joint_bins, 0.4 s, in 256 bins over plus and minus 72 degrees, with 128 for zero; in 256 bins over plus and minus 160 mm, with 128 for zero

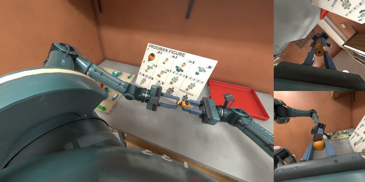R joints 68 3 -97 43 -2 81 -113, 444 128 157, -53 85 8, 85 53 1, 35. L joints 78 76 -118 120 53 29 -50, 419 165 161, 53 -84 -7, 45 21 86, 32. Torso joints 395. Base. Head 47 44. Camera 85 60 527, 49 53 -69, 73 -68 0

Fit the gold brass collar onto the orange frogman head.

128 128 128 128 128 128 128 0 126 125 131 127 133 127 124 2 128 128 128 128 128 128
